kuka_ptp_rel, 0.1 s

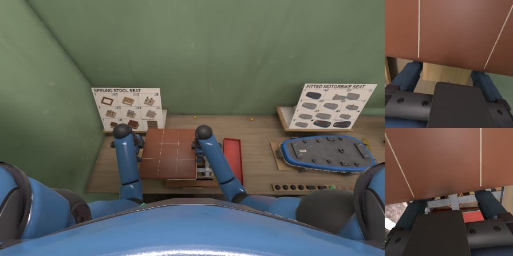R joints -27 3 106 3 -108 -62, 408 -35 184, -1 6 -100, 100 -1 -1, 94. L joints 15 -1 111 3 -111 -104, 412 293 189, 0 -5 -100, -100 1 0, 94. Torso joints 815. Base. Head 0 58. Camera 100 0 946, 53 0 -85, 0 -100 0

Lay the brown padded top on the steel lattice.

R: PTP_REL {A1 2.43, A2 -0.98, A3 1.09, A4 0.11, A5 -0.35, A6 -2.38}
L: PTP_REL {A1 -2.77, A2 -0.40, A3 0.36, A4 0.04, A5 0.32, A6 2.77}
